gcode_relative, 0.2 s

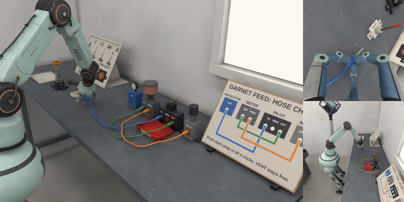R 413 358 891, 5 57 -82, 90 34 29, 12, tips 0 -16 132, 11 6 131, -11 8 132. Base. Camera -89 -1036 1533, 51 75 -42, 83 -56 0

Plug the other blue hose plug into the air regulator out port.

G91 G1 X0.0 Y0.0 Z0.0 A0.0 B0.0 C0.0 S0.0
M100 (middle) 0.1 -1.1 0.3
